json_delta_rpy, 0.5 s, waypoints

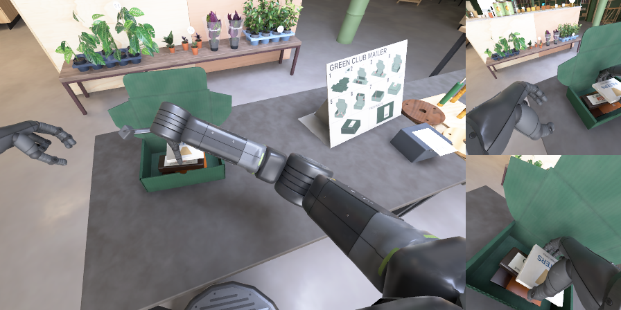R 547 75 106, 2 0 -100, 100 4 2, 85, tips 16 -5 124, 21 95 126, 4 95 125, -12 95 122, -28 90 109. L 502 344 190, 1 -51 -86, -100 -3 1, 46, tips 15 -16 124, 24 -77 125, 7 -77 125, -10 -41 67, -22 -39 59. Base. Head -10 48. Camera 90 -11 596, 63 -12 -77, -17 -98 1

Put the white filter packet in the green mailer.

{"right": {"position": {"x": 2.8, "y": 0.2, "z": -47.1}, "grip": 0.73, "thumb": {"thumb_x": -0.2, "thumb_y": 11.0, "thumb_z": 1.5}, "index": {"index_x": 0.0, "index_y": -6.2, "index_z": 0.8}, "middle": {"middle_x": 0.1, "middle_y": -4.1, "middle_z": 0.0}, "ring": {"ring_x": 0.2, "ring_y": -2.1, "ring_z": 0.6}, "little": {"little_x": -0.4, "little_y": 1.8, "little_z": -1.0}}, "left": {"position": {"x": 0.2, "y": 0.1, "z": -0.2}, "rotation": {"roll": 0.1, "pitch": 0.0, "yaw": 0.0}, "thumb": {"thumb_x": 0.1, "thumb_y": -0.5, "thumb_z": 0.0}, "index": {"index_x": 0.0, "index_y": -0.1, "index_z": 0.0}, "ring": {"ring_x": 0.0, "ring_y": 0.0, "ring_z": -0.3}, "little": {"little_x": 0.0, "little_y": -0.1, "little_z": -0.7}}}
